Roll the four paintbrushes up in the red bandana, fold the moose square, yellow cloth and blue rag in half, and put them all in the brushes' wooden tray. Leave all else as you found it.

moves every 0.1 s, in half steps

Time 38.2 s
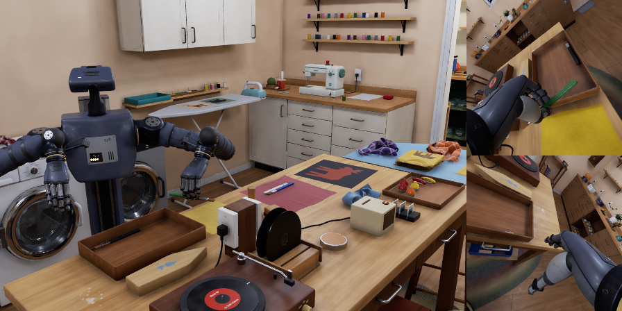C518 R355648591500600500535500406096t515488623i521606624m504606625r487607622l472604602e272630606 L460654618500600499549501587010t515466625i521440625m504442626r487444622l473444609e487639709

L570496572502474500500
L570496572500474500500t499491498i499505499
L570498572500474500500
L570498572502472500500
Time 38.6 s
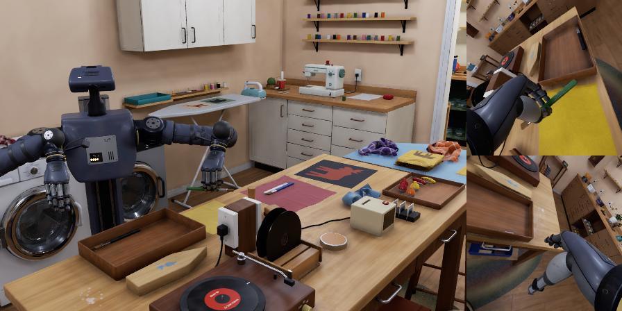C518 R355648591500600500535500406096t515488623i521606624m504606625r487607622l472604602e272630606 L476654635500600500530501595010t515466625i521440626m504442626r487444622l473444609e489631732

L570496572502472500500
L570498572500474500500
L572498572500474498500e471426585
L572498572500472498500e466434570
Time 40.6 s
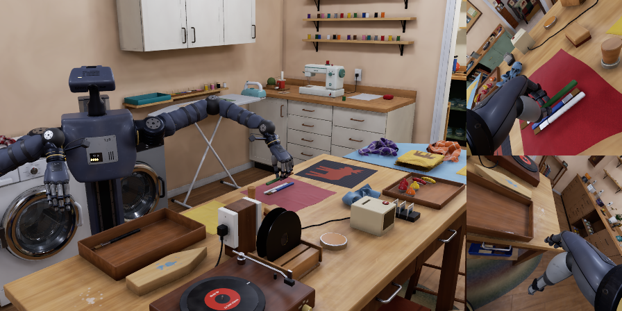C518 R356648591500600500535500406096t515488623i521606624m504606625r487607622l472604602e272630606 L546670702500600500440500580010t515466625i521440626m504442626r487444622l473444609e473603769

L502534502500498500500
L500524502
L500512502
hold
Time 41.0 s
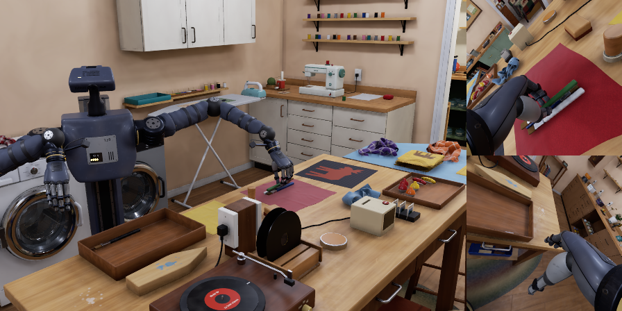C518 R355648591500600500535500406096t515488623i521606624m504606625r487607622l472604602e272630606 L547677702500600500439500579010t515466625i521440626m504442626r487444622l473444609e474605768

hold
hold
hold
L500504500t498491497i500506498r501502499
L500508498
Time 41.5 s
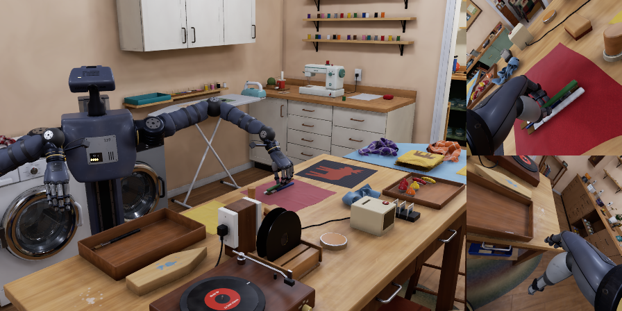C518 R355648591500600500535500406096t515488623i521606624m504606625r487607622l472604602e272630606 L547677702500600500439500579010t515466625i521440625m504442626r488444621l473444609e474605768

L500510498500502500500
L500508500
L500504500
hold
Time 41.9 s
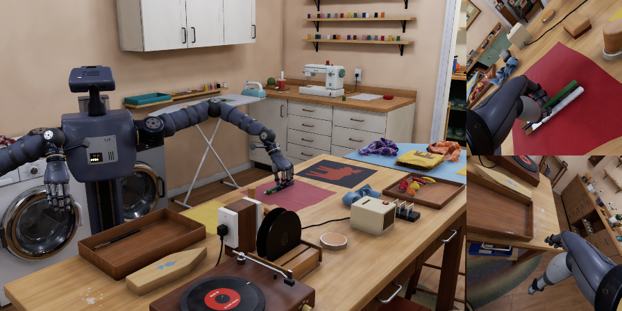C518 R355648591500600500535500406096t515488623i521606624m504606625r487607622l472604602e272630606 L547679702500600500440500580010t515466625i521440625m504442626r488444621l473444609e474606768

hold
Lt499493498i500504499m500502499r500501499
Lt500498500i500501500m500501500r500501500
Lt500501500i500499500m500499500r500499500l500499500
Lt500502500i500498500m500498500r500498500l500498500
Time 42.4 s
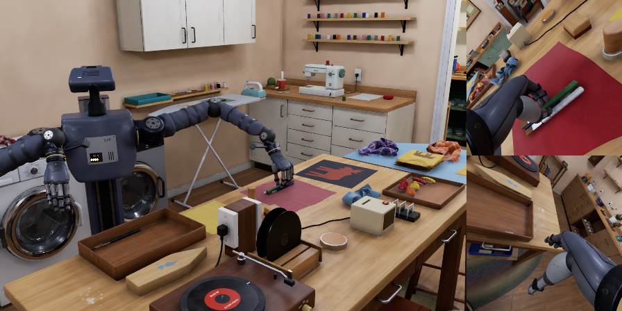C518 R355648591500600500535500406096t515488623i521606624m504606625r487607622l472604602e272630606 L547679702500600500440500580013t515468625i521439626m504441626r488444621l473444609e474606768

Lt500503500i500496500m500496500r500496500l500496500
Lt500504500i500495500m500495500r500495500l500495500
Lt500505500i500496500m500494500r500492500l499490500
Lt500503499r500493500l500491500
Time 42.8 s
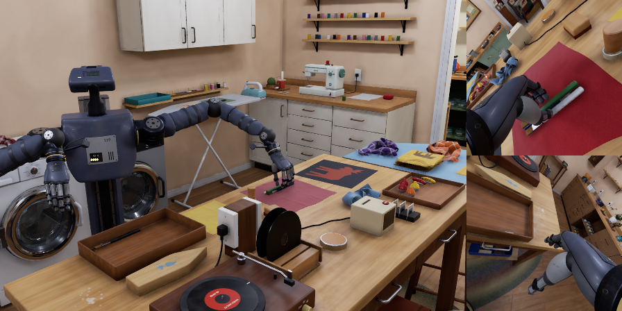C518 R355648591500600500535500406096t515488623i521606624m504606625r487607622l472604602e272630606 L547679702500600500440500580022t515472625i521435625m504436626r488438621l472437609e474606768

hold
hold
hold
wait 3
Le500514506
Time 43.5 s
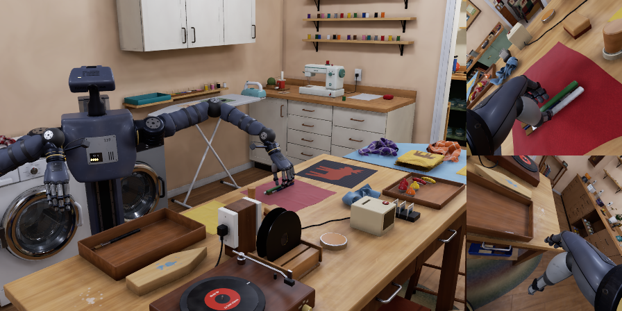C518 R355648591500600500535500406096t515488623i521606624m504606625r487607622l472604602e272630606 L547679702500600500440500580025t515473624i521434626m504434626r488433621l472432609e474606768

Le497526512
Lt500499500e497530512
Le497530510
L500500500e498526508
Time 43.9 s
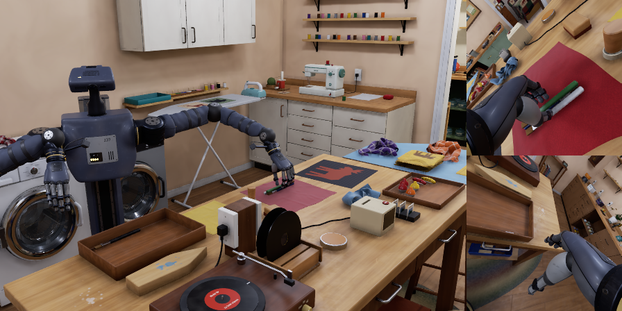C518 R355648591500600500535500406096t515488623i521606624m504606625r487607622l472604602e272630606 L547679702500600500440500580024t515473624i521434626m504434626r488433621l472431609e474612770

Le498530508
Le500530506
Le498528506
Le500528504
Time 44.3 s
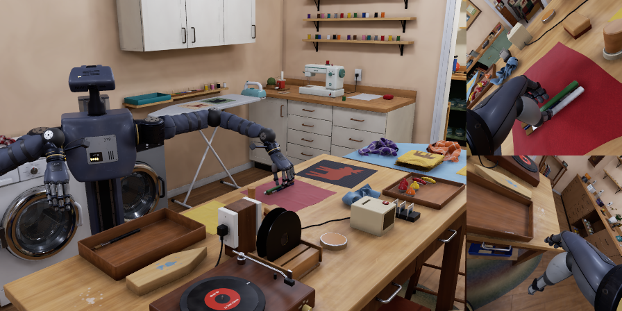C518 R355648592500600500535500406096t515488623i521606624m504606625r487607622l472604602e272630606 L547679702500600500440500580024t515472624i521434626m504434626r488433621l472431609e473618772

Le498530506
Re502502500 Le498530504
Le500532500
L500494500t500507500i500494500m500494500r500493500l500493500
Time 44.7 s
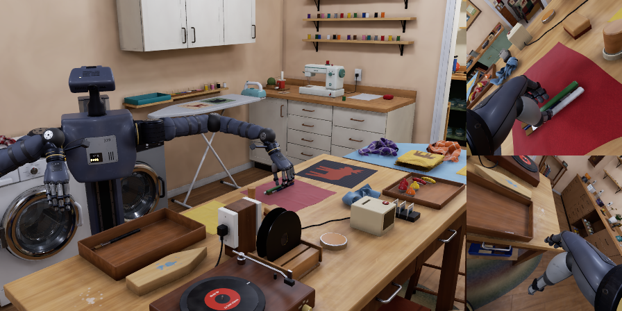C518 R355648592500600500535500406096t515488623i521606624m504606625r487607622l472604602e272631606 L547679702500600500440500580024t515473624i521434626m504433626r488433621l472431609e473625772

L500484502t500515500i500485500m500486500r500488500l501488500
L498466498t500522500i500478500m500480500r500482501l500481500
L494452498t500525500i500476500m500476500r500478500l500480498
L486440493t501522499i500478499m500476500r500477500l500480494
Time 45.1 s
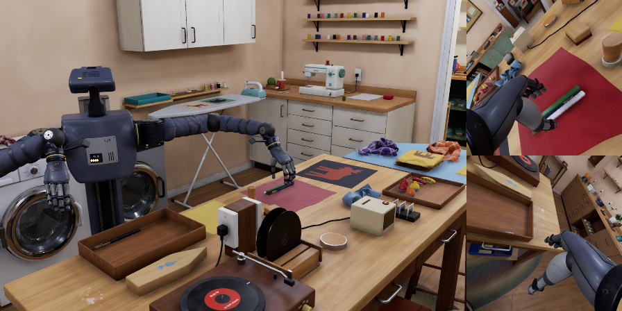C518 R355648591500600500535500406096t515488623i521606624m504606625r487607622l472604602e272631606 L546670702500600500440500580077t515499625i521407626m504408626r488409622l472407608e473625773

L471430482t501517498i500486499m500482499r500484499
L454432467500498500500r500491499l500492496
L436450454t500505499i500496499r500494500l499494497e496500504
L425468444i500498499e500500500
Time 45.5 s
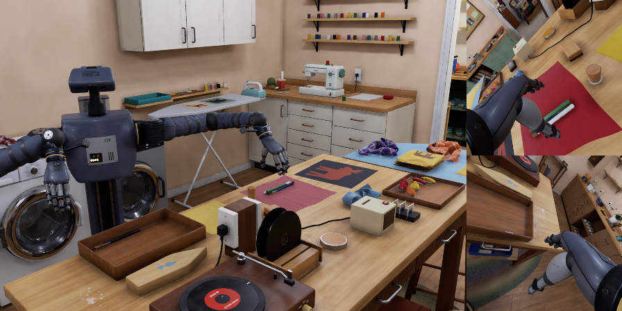C518 R355648591500600500535500406096t515488623i521606624m504606625r487607622l472604602e272631606 L535658694501600500439500579096t515512623i521395624m504394625r488394622l472396603e472624774

L423478438e504496494
L423486436500498502500e509498488
L422490434
L422494434
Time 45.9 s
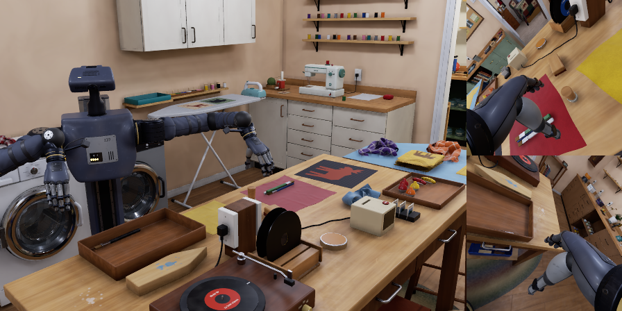C518 R355648591500600500535500406096t515488623i521606624m504606625r487607622l472604602e272630606 L518655679500600500438500578096t515512623i521394624m504394625r488393622l472396602e473623772

L422496434
L422496434500498500500
L422500434
L424500434
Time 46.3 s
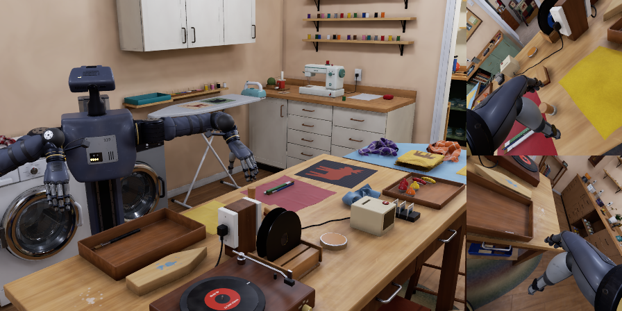C518 R355648591500600500535500406096t515488623i521606624m504606625r487607622l472604602e272630606 L500654664500600500437500578096t515512623i521394624m504394625r488393622l472396602e478621764

L424500432500498502500
L422502434
L422502434500498500500
L422500434
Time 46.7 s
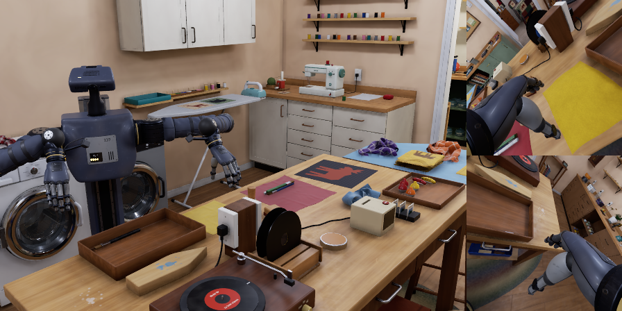C518 R355648591500600500535500406096t515488623i521606624m504606625r487607622l472604602e272630606 L483655649500600500436500577096t515512623i521394624m504394625r488393622l472396602e486620748

L424502434500496500500
Re500498500 L424504434e518492399
L422502432500498500500
L424500432498498500500
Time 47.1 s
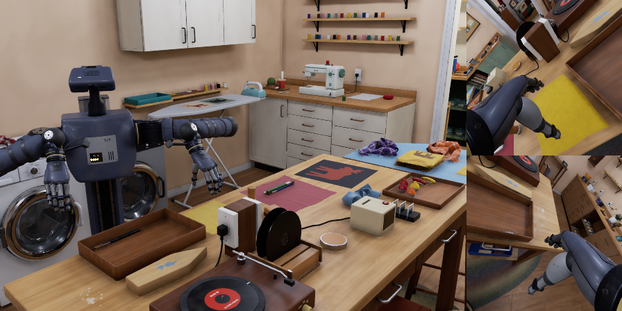C518 R355648591500600500535500406096t515488623i521606624m504606625r487607622l472604602e272630606 L466655634500600500434500575096t515512623i521394624m504394625r488393622l472396602e490619725

L422504434500498500500
L422504434500496500500e484486385
L424504432e478482393
L424504434500498500500e470484396
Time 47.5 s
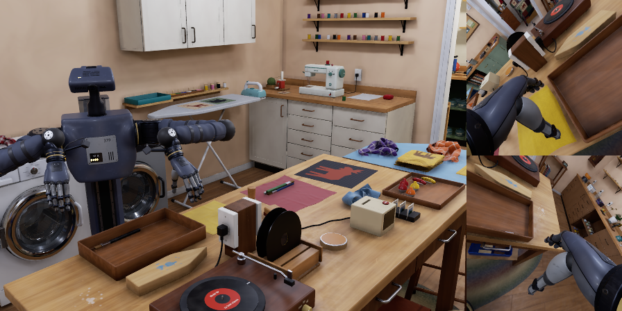C518 R355648591500600500535500406096t515488623i521606624m504606625r487607622l472604602e272630606 L449656619500600500432500574096t515512623i521394624m504394625r488393622l472396602e487617700

L424504434500496500500
L424504432
L424506432500498500500
L425508434500496500500
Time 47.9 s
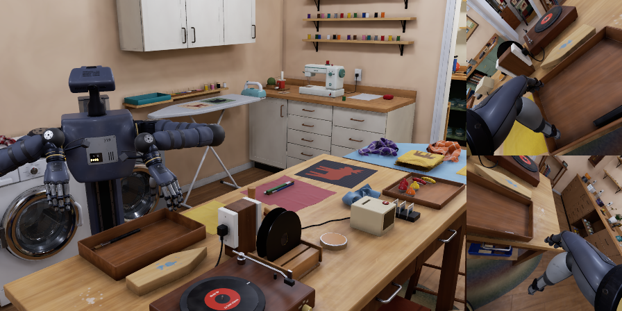C518 R355648591500600500535500406096t515488623i521606624m504606625r487607622l472604602e272630606 L432657603500600501430500572096t515512623i521394624m504394625r488393622l472396602e477615677

L425508434
L427510434498498502500e432498424
L431516436498498502500e433500434
L439520443498496500500e437504444
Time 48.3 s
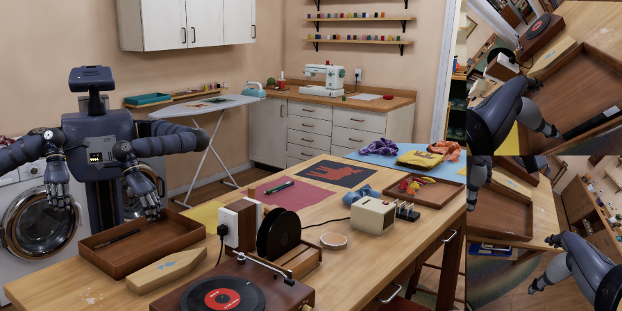C518 R355648591500600500535500406096t515488623i521606624m504606625r487607622l472604602e272630606 L416660589500600500429500570096t515512623i521394624m504394625r488393622l472396602e462616660

L448524453
L458526462498498500500
L469528472498496500500
L479528481
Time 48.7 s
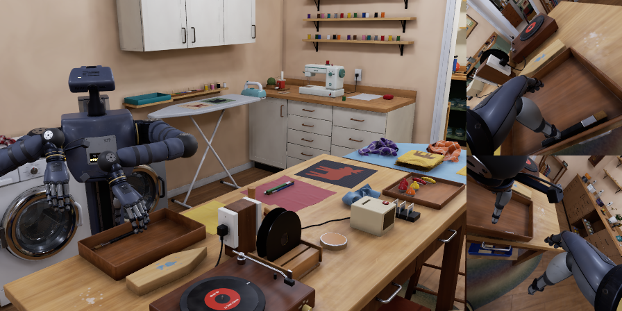C518 R355648591500600500535500406096t515488623i521606624m504606625r487607622l472604602e272630606 L408666581500600500427500568096t515512623i521394624m504394625r488393622l472396602e451618652

L489526489500498500500
L494520496500498500500
hold
hold
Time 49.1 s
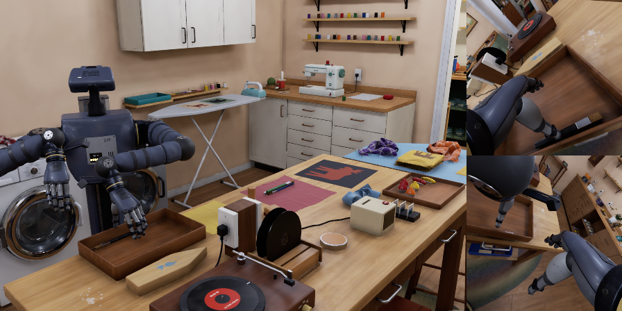C518 R355648591500600500535500406096t515488623i521606624m504606625r487607622l472604602e272630606 L407670580500600500426500567096t515512623i521394624m504394625r488393622l472396602e449621650

L500500502
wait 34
L500500500
L500504500
L500510500
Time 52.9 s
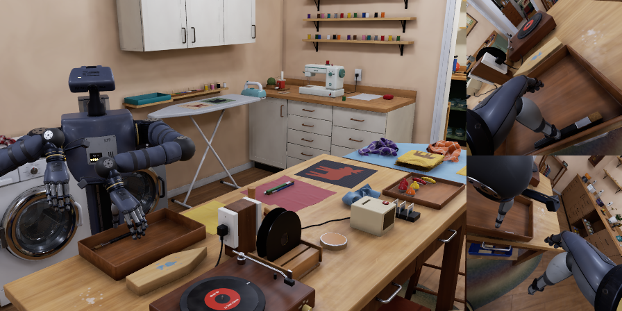C518 R355648591500600500535500406096t515488623i521606624m504606625r487607622l472604602e272630606 L407670580500600500426500567096t515512623i521394624m504394625r488393622l472396602e449621650

L500516500
L502520498
L502522498
L500522500
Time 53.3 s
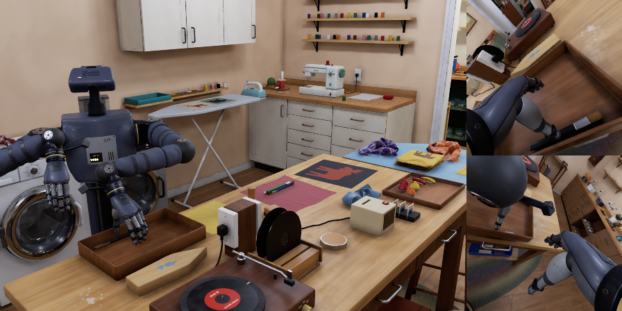C518 R355648591500600500535500406096t515488623i521606624m504606625r487607622l472604602e272630606 L407675580500600500426500567096t515512623i521394624m504394625r488393622l472396602e449624650

L500520500
L500516500
L500512500
L500510500
